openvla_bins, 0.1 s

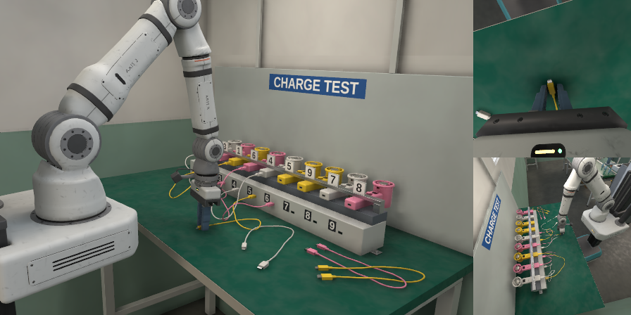R -97 193 1151, -8 98 21, -46 -22 86, 20. Base. Camera 472, 2 -97 -23

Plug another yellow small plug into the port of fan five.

128 128 128 128 128 128 0 128 128 128
